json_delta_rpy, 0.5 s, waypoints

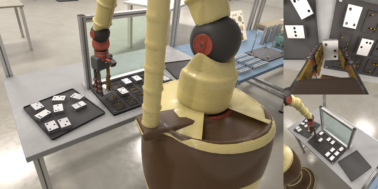R 497 238 87, -2 0 -100, 49 -87 -1, 41. Base. Camera -433 364 648, 80 -28 -54, -31 -95 4

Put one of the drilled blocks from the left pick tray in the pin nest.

{"arm": {"position": {"x": 27.7, "y": -38.9, "z": -8.9}, "rotation": {"roll": -0.5, "pitch": -0.2, "yaw": -13.8}, "grip": 0.24}, "base": {"forward": 0.0, "left": 0.1, "turn_left": 0.0}}
